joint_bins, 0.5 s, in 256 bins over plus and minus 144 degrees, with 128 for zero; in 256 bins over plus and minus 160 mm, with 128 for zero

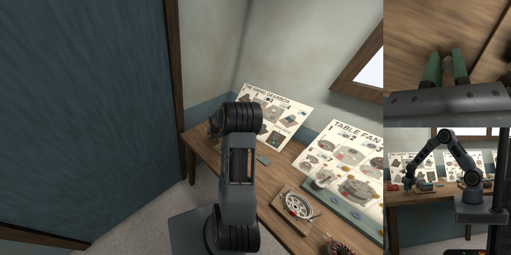R joints 19 31 105 -17 26 35, 533 -190 35, 26 -22 -94, -65 -76 0, 20. Torso joints 396. Base. Camera 20 141 650, 70 -22 -68, -30 -95 0

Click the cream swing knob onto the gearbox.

132 114 135 133 134 120 0 128 128 128 128
